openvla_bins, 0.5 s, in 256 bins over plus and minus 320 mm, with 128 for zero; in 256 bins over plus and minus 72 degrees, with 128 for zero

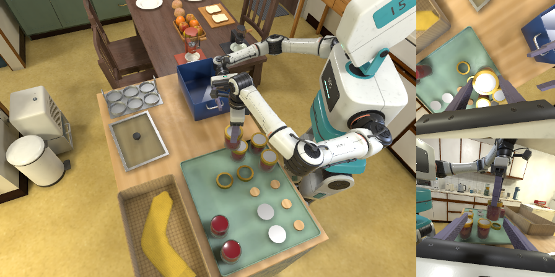R 110 -147 1184, 21 85 -49, -98 17 -13, 104. L 102 -28 1066, -1 57 82, 5 -82 57, 73. Base. Camera 1068, 0 -57 -82

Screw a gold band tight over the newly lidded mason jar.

128 128 128 128 128 128 208 135 93 146 128 72 48 133 128 128 128
